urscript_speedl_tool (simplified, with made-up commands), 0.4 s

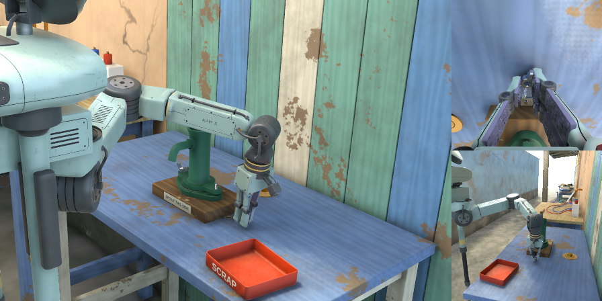R 80 697 1419, -13 98 14, -75 0 -66, 16. Base. Camera 727, 1 34 94, 100 -4 0

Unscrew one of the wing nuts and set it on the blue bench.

speedl(in_tool([0.004, -0.001, 0.016, 0.00, 0.00, 0.00]), a=5)
rq_move(179)
set_base([0.000, 0.000, 0.000])
